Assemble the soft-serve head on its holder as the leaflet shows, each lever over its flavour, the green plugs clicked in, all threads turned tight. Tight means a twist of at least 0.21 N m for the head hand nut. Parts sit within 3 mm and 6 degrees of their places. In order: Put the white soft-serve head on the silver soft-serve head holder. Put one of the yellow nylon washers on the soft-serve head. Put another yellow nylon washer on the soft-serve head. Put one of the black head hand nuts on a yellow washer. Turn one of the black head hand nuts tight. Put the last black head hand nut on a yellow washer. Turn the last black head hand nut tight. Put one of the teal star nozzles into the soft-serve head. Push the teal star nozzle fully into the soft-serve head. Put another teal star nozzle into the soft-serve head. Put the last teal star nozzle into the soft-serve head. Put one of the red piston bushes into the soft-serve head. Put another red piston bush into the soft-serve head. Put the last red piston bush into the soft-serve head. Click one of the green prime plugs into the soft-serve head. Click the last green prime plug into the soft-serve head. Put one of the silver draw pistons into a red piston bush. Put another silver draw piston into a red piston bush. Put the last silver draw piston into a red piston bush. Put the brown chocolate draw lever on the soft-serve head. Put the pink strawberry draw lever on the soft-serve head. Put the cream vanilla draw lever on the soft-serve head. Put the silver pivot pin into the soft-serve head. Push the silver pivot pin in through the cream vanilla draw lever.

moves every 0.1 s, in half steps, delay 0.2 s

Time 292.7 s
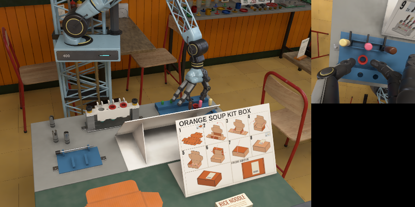C534 R564734611507598484410499456042t500466676i530623658m500531678r470624657e499583676

hold
hold
R500500500
hold
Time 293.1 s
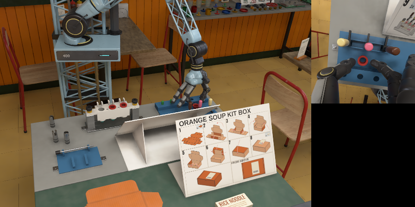C534 R564735611508598484410500456042t500466676i530623658m500531678r470624657e499583676

hold
R500514502
R499526504
R499532504
R500528502
R498516500
